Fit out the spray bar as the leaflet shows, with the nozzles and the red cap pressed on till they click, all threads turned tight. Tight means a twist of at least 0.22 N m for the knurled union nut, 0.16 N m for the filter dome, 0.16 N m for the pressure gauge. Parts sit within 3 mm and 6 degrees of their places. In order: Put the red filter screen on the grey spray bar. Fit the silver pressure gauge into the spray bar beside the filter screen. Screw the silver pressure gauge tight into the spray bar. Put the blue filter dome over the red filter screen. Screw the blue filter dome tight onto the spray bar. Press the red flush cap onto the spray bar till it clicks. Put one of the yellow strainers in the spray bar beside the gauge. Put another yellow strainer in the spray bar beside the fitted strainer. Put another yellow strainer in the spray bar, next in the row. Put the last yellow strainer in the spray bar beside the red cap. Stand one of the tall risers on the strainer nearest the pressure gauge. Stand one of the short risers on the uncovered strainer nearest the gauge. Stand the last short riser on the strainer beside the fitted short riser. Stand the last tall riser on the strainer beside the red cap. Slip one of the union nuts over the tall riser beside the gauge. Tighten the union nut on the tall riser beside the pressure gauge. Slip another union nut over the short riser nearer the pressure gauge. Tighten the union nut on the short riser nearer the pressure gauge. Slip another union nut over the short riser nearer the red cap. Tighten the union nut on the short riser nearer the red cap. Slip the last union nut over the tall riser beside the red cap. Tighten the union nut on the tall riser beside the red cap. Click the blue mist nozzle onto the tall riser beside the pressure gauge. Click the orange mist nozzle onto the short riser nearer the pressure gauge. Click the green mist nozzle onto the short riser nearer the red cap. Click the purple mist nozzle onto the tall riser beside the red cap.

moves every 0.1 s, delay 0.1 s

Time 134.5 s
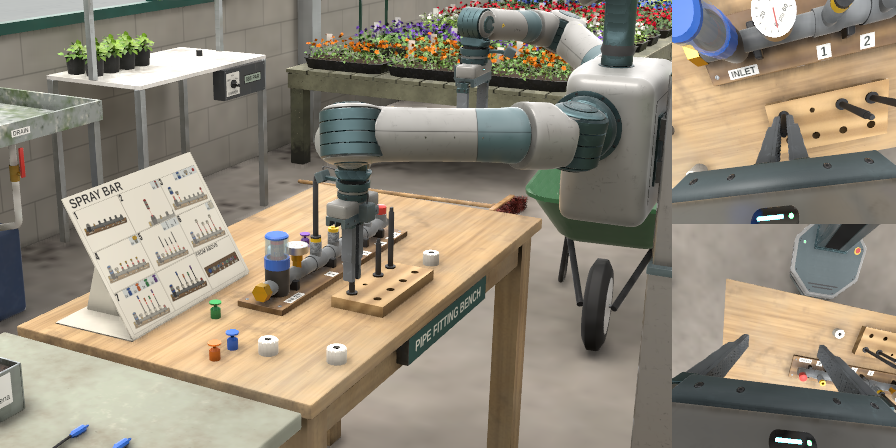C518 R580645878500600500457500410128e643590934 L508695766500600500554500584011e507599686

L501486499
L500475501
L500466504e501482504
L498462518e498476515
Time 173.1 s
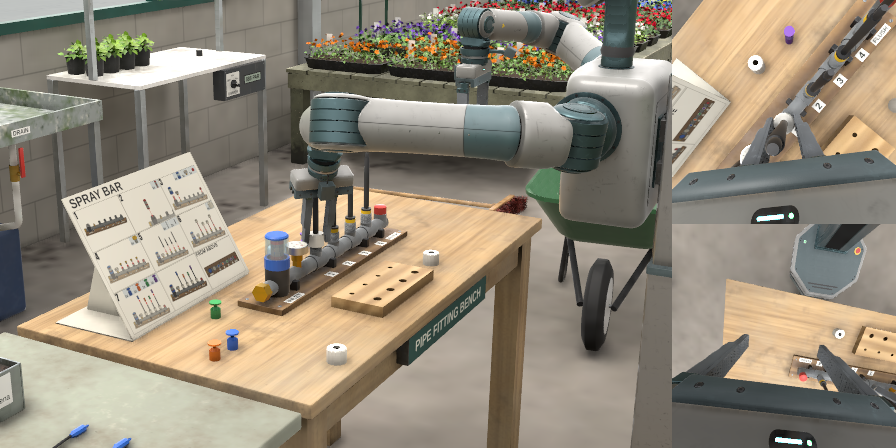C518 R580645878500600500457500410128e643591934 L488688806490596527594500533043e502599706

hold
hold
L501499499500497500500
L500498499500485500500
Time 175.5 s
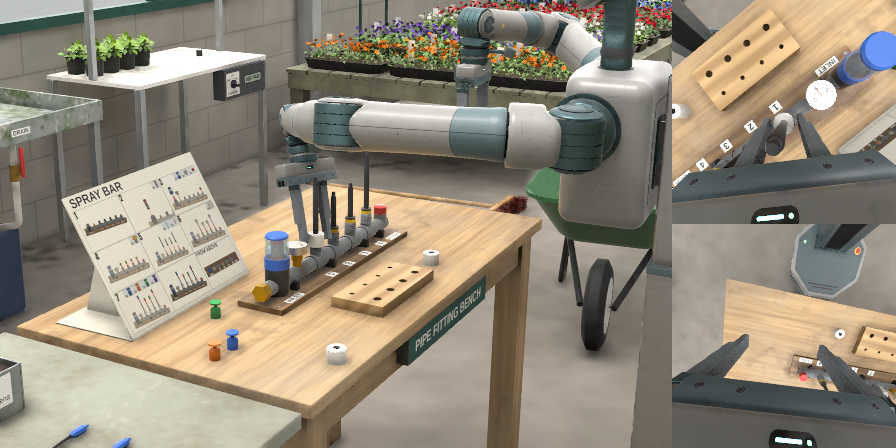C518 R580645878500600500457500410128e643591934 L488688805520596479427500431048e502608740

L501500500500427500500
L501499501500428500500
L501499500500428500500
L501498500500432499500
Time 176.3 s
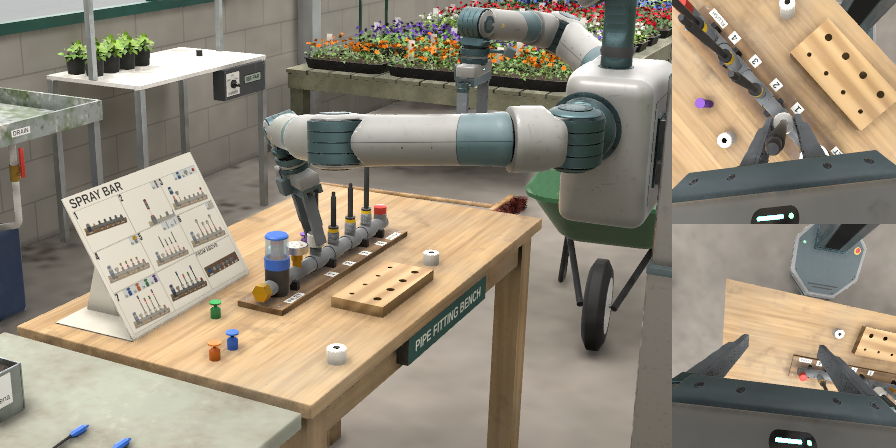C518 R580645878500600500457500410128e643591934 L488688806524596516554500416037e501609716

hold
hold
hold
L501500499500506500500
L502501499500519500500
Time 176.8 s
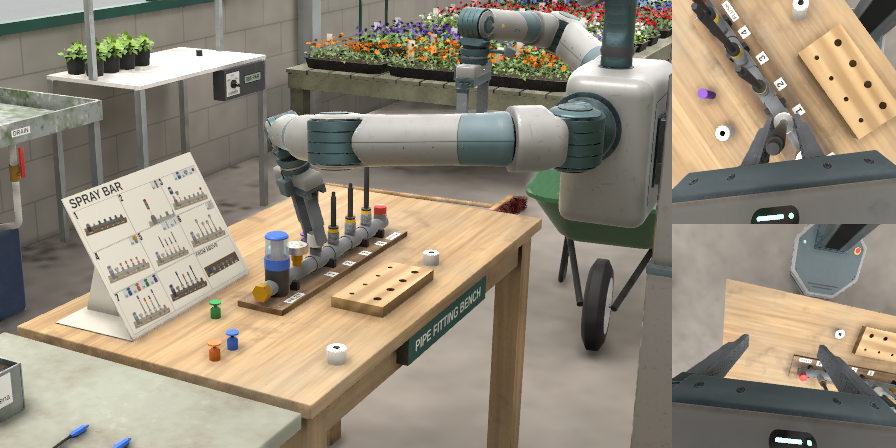C518 R580645878500600500457500410128e643591934 L488688806524596516557500418037e501609716

L502501498500535500500
L502501498500552500500
L502501498500564500500e502505547
L501501498500570500500
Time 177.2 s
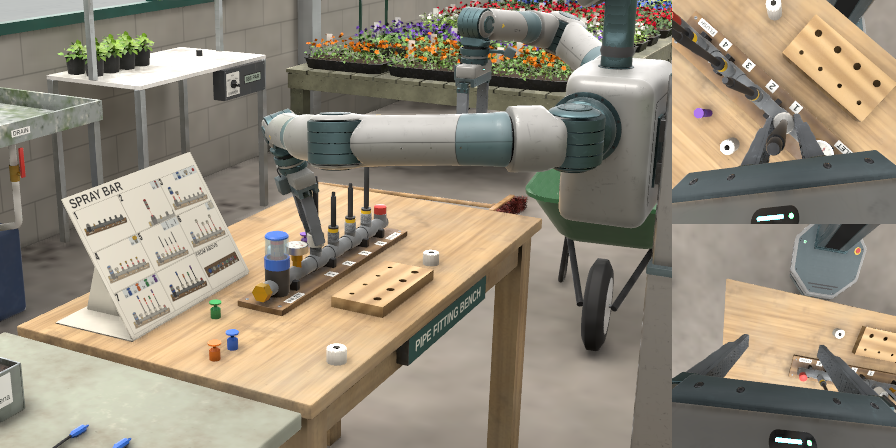C518 R580645878500600500457500410128e643591934 L488688806528596506520500402037e501611725

L501501497500572500500e505498547
L501502497500573500500
L501502497500573500500
Re498501499 L500502497500573500500e505496528
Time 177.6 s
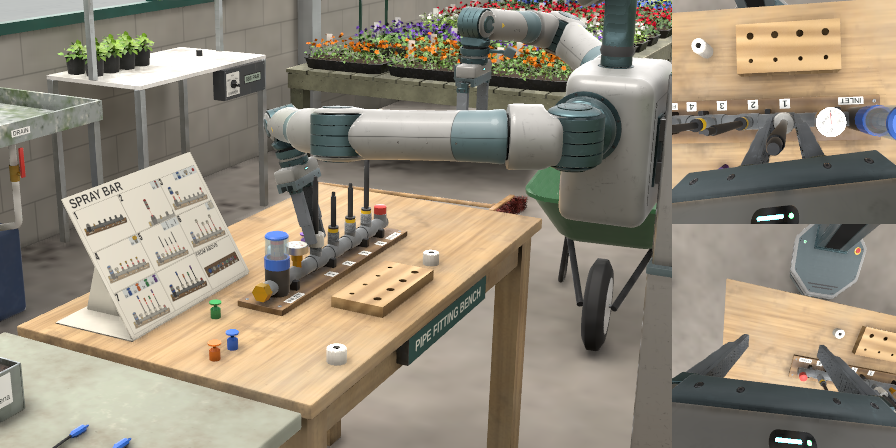C518 R580645878500600500457500410128e643590934 L488688805524596484444500417037e502610738

L500502497499573500500
L500502498499574500500
L499502498499574500500e501492502
L499502498499574500500
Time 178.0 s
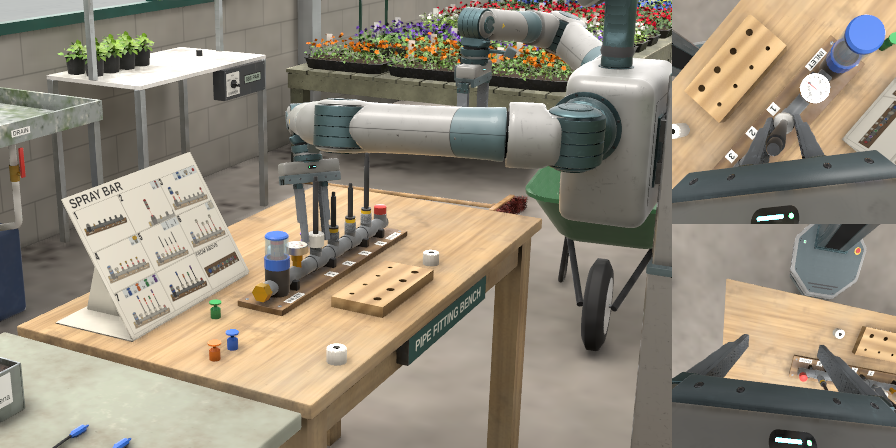C518 R580645878500600500457500410128e643590934 L488688805505596472401500484037e503607742

L499502498499573500500e498490488
L499502499499573500500
L499502499500573500500e496491473
L499502499500573500500
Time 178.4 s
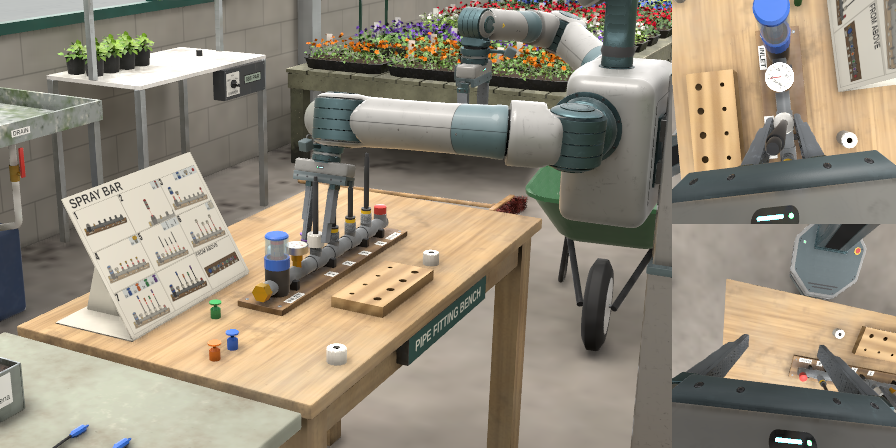C518 R580645878500600500457500410128e643590934 L488688805480596479427500569037e502604737

L500502500500573500500
L500502500500573500500e497494460
L500502500500573500500
L501502500500572500500
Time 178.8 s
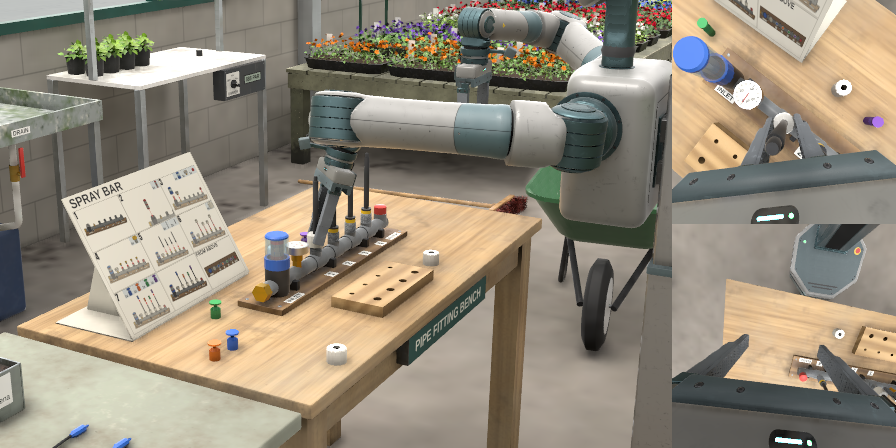C518 R580645878500600500457500410128e643590933 L487688806471596497490500599037e501601724

L501502500500570500500e501493459
L501502500500566500500
L501502500500562500500
L501502500500556500500
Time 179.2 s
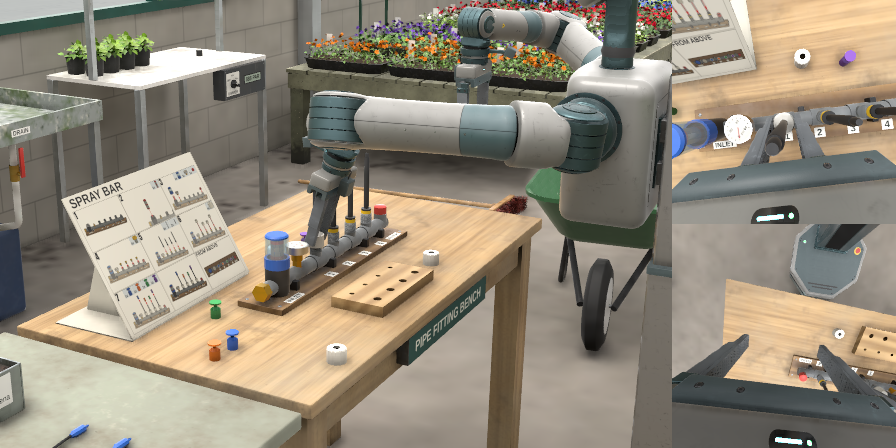C518 R580645878500600500457500410128e643591933 L487688806477596518562500579037e502599711

L502502499500550500500
L501502499500536500500e501503489
L501502499500521500500
hold
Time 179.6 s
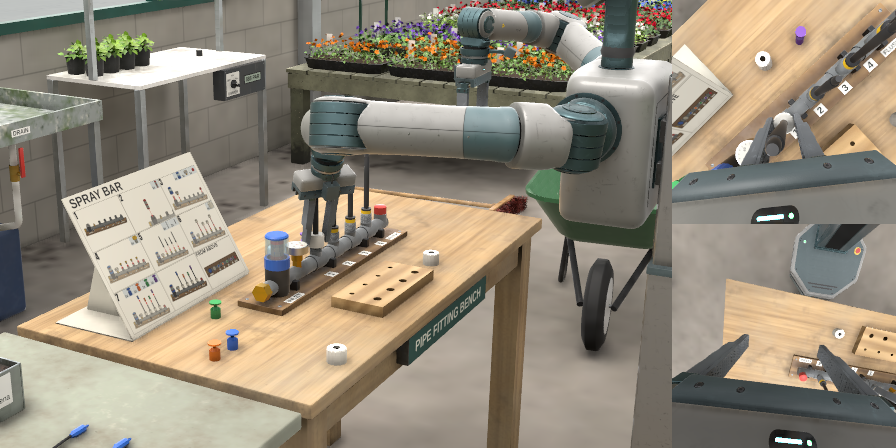C518 R580645878500600500457500410128e643591934 L488688806489596527592500538037e502600706

hold
hold
hold
L501502499500501500511
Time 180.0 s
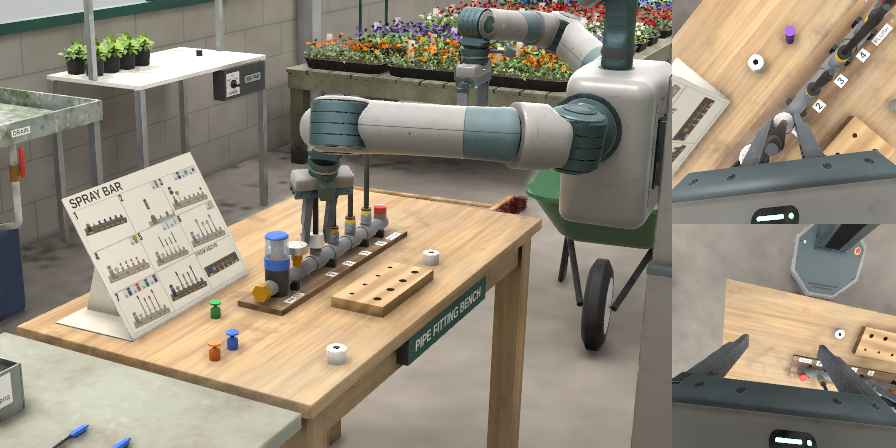C518 R580645878500600500457500410128e643591933 L488688806490596527594500534037e502600706

hold
hold
hold
L501498499500495500500
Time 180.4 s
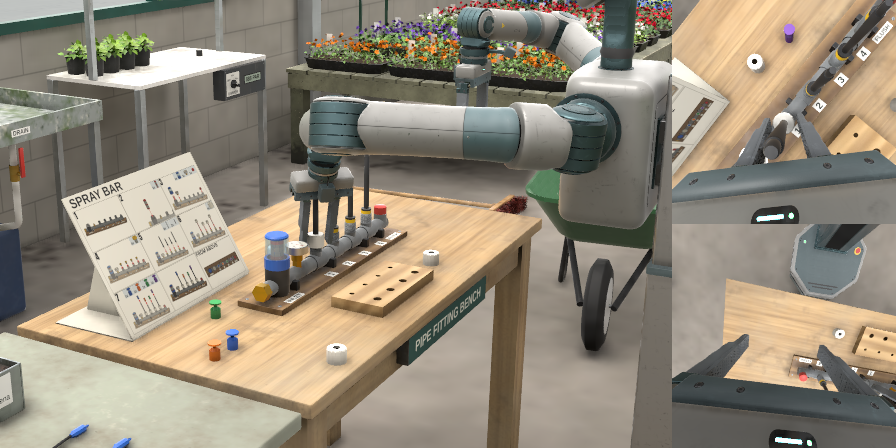C518 R580645878500600500457500410128e643591933 L488689806490596527594500533048e502600706

L500498499500482500500
L500498499500468500500
L500498499500455500500e498502516
L500498499500448501500
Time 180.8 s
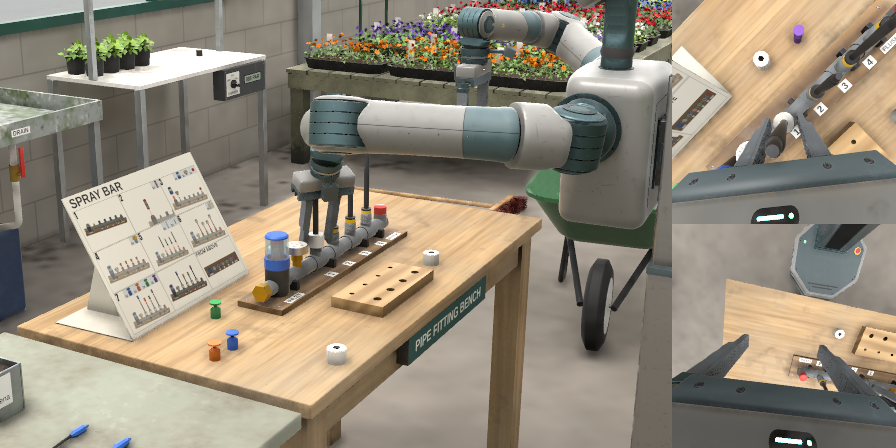C518 R580645878500600500457500410128e643591933 L488689806485596524585500553048e502600709

L500498499500442501500
L500499499500438501500
L500499498501434501500
L500499498500431501500
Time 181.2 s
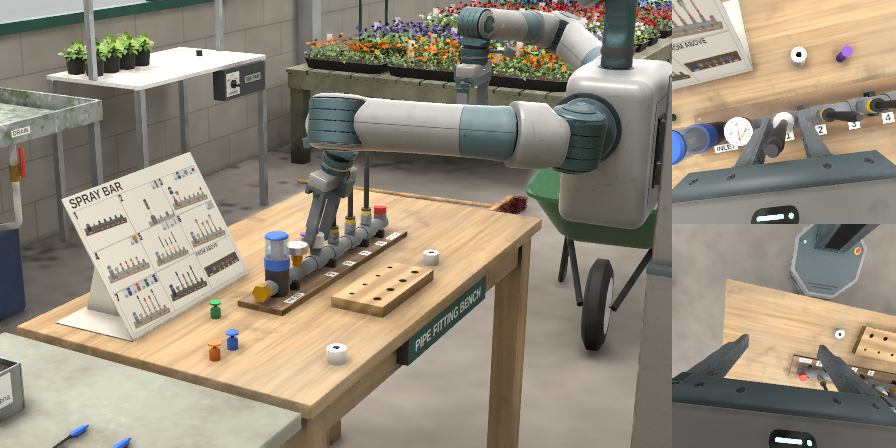C518 R580645878500600500457500410128e643590933 L487688806472596508527500596048e501601719

L501499497500429501500e502503548
L501499498500428500500
L502499498500427501500
L502499498500427500500
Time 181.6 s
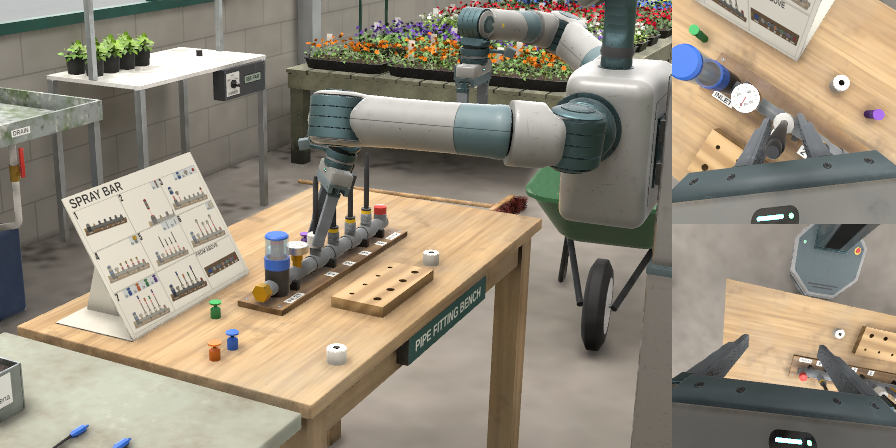C518 R580645878500600500457500410128e643590934 L487688805474596488458500591048e501602733

L502499497500427500500e504512532
Re498502500 L502498498500428500500
Re498503500 L502499498499428501500e504510521
L503499499499428501500
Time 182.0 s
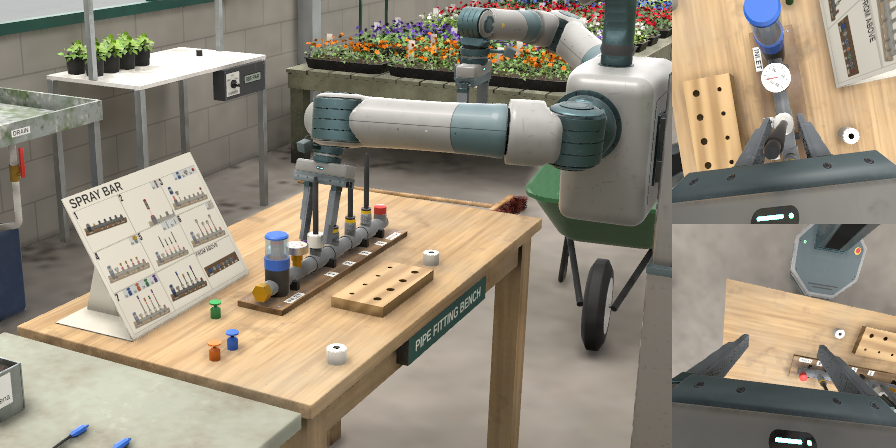C518 R580645878500600500457500410128e643590934 L488688805491596473405500532048e503606741

L502498499499428500500
L503499499500428500500e499510498
L502500499500427500500
L502499499500427500500
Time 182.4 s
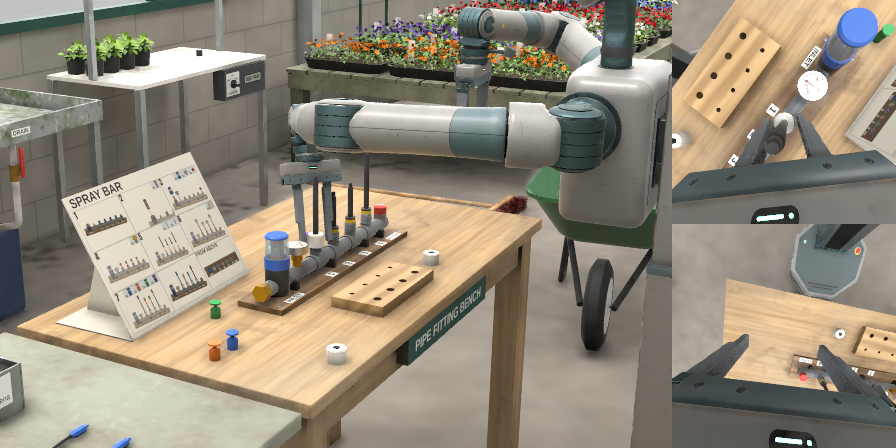C518 R580645878500600500457500410128e643591934 L488688805514596474412500453048e503609741

L501499500500427500500
L501499500500428500500
L501499500500428500500
L500498500500428500500
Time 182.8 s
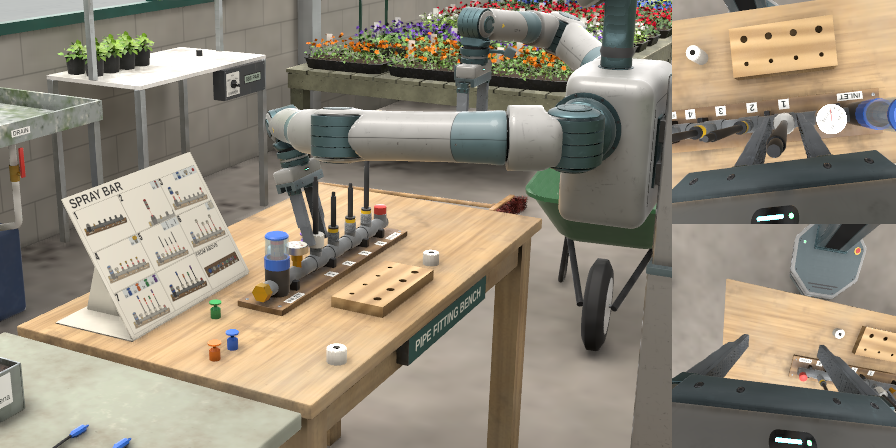C518 R580645878500600500457500410128e643591934 L489688806528596492474500403048e501612730

L500499500501433500500e498501455
L500498500501442499460
L501499500501458499460
L501499500501475499460
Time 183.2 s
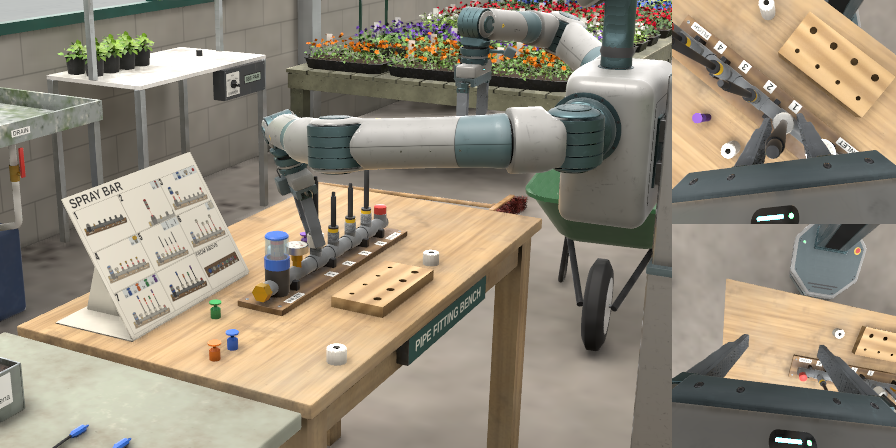C518 R580645878500600500457500410128e643591934 L488688806526596513544500410037e501612717

L501499499500489500490
L501499499500497500490
L501499499500500500490
L501500499
